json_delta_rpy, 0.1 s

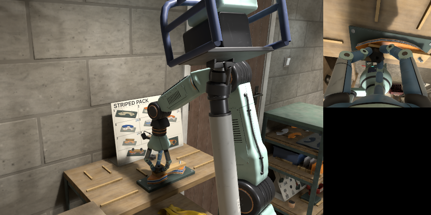R 369 -12 921, -1 0 -100, -50 -87 0, 28, tips 0 -22 146, 21 3 145, -15 18 146. Base. Camera -340 767 1480, 64 -72 -27, -74 -67 2

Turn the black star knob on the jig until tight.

{"arm": {"grip": 0.16, "thumb": {"thumb_x": 0.0, "thumb_y": -6.0, "thumb_z": 2.0}, "index": {"index_x": 8.0, "index_y": 0.0, "index_z": 2.0}, "middle": {"middle_x": -6.0, "middle_y": 7.2, "middle_z": 2.0}}}
